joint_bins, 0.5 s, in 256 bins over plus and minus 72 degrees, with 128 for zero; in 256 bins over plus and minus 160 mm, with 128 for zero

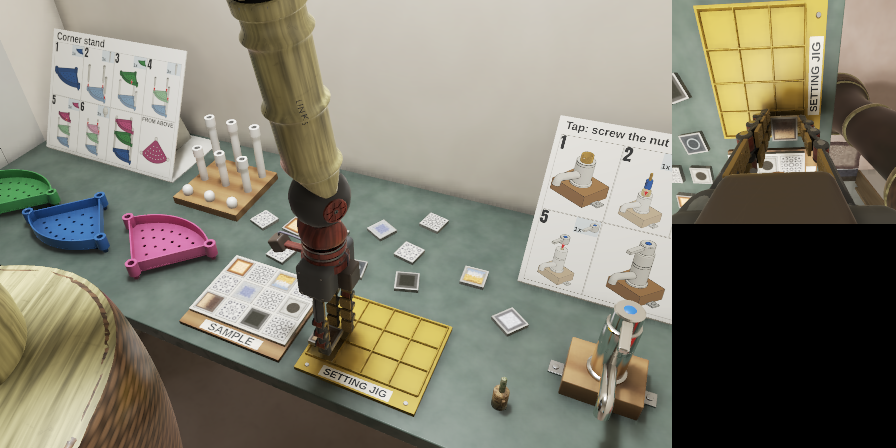R joints 51 32 40 99 3 8 58, 313 -351 43, 1 0 -100, -92 39 -1, 43. Torso joints 429. Camera -285 -439 773, 76 9 -64, 7 -100 -6

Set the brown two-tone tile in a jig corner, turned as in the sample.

129 129 128 129 121 127 134 76 128
